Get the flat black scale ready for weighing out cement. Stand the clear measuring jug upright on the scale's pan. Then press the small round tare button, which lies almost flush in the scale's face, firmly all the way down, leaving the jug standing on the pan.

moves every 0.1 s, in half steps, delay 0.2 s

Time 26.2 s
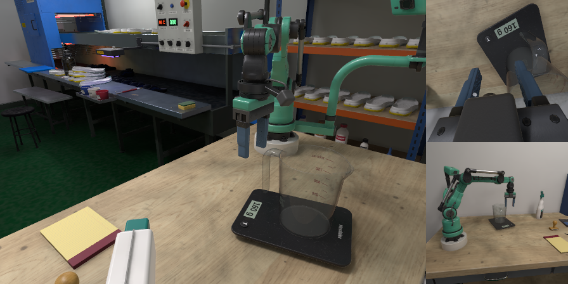C523 R515555364500600500568500573046

R496500496
hold
hold
R500514500500500500460
R500534500500500500460
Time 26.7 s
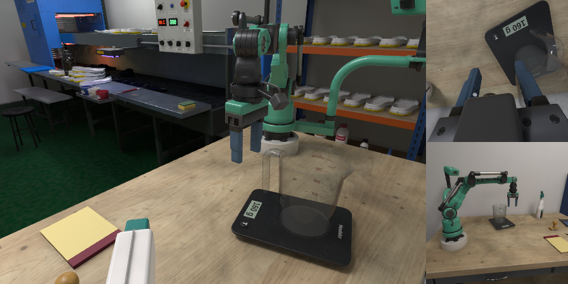C523 R513555362500600500568500573046

R500558500500500500460
R500578498500500500460
R498592498500500500478
R498596500
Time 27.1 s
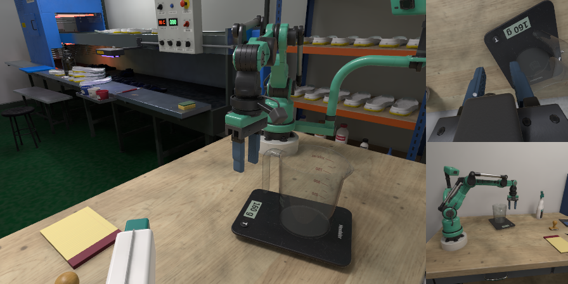C523 R513564362500600500568500573012

R500590500
R500578500
R500556500
R500536500
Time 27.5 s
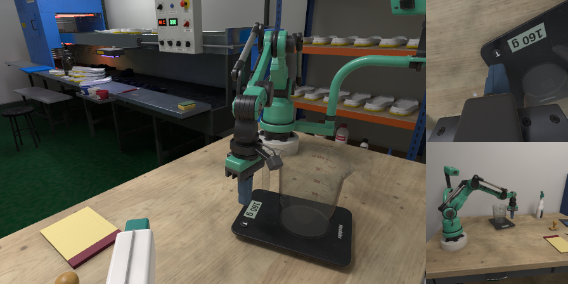C523 R513584362500600500568500573000

R500524500
R500520500
R500518500
R500516500
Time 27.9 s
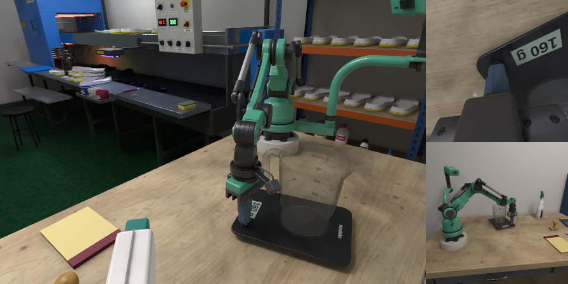C523 R513592362500600500568500573000

hold
hold
hold
R500510500
